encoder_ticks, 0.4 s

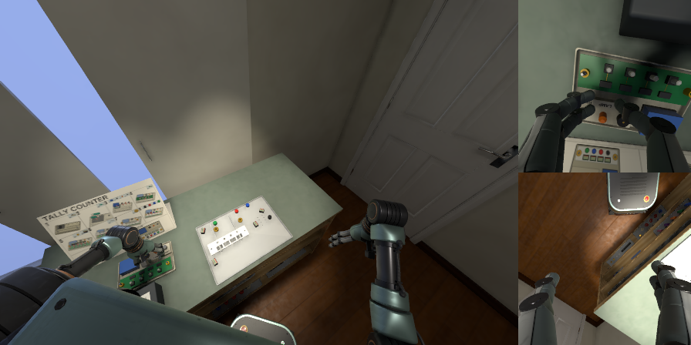R joints 10 5 106 5 -115 -89, 452 -258 1014, 0 0 -100, 0 100 0, 126, tips 0 -75 146, 12 74 147, -12 74 147. L joints -26 51 83 55 -59 -48, 274 536 847, 2 -2 -100, -75 66 -3, 27, tips 0 23 146, 12 -22 147, -12 -21 147. Torso joints 902. Base. Head 14 46. Camera 131 21 1664, 68 16 -72, 23 -97 0
2157,2102,3252,2107,737,1040,126,0,-75,146,12,74,147,-12,74,147,1751,2627,2995,2673,1381,1503,27,0,23,146,12,-22,147,-12,-21,147,902,0,0,2048,2202,2570

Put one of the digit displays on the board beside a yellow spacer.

2156,2102,3252,2108,737,1041,126,0,-75,146,12,74,147,-12,74,147,1974,2444,2940,2472,1213,1321,27,0,23,146,12,-22,147,-12,-21,147,902,0,0,2048,2202,2570
